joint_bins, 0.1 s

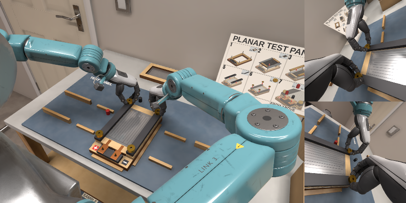R joints 107 32 -109 90 95 -38 3, 567 -72 67, 0 0 -100, 57 82 0, 15, tips 9 32 123, 23 61 124, 7 62 124. L joints 102 30 -101 95 71 -47 34, 567 56 67, 0 0 -100, -77 64 0, 13, tips 22 -34 123, 24 -64 125, 5 -60 123. Torso joints 267. Base. Camera 64 -313 614, 66 35 -67, 47 -88 0

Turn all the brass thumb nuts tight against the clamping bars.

131 127 124 133 113 128 154 0 128 128 128 128 128 128 128 128 128 126 128 130 123 141 131 105 0 127 128 128 128 128 128 128 128 128 128 128 128 128
